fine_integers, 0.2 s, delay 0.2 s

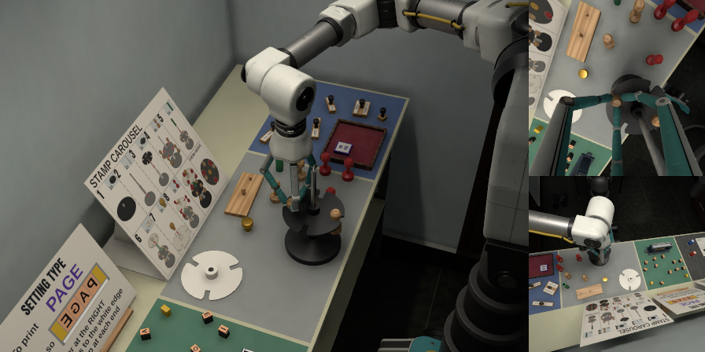R 445 -55 121, 0 0 -100, -100 -1 0, 18, tips 0 -15 199, 13 8 199, -13 8 199. Base. Camera 74 830 1140, 31 -64 -70, -91 -40 -4
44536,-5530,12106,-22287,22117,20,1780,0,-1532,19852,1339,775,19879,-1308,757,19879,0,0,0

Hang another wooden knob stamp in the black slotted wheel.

44553,-5520,12120,-22287,22116,17,2055,0,-1640,19851,1479,895,19882,-1444,877,19884,2,-5,0
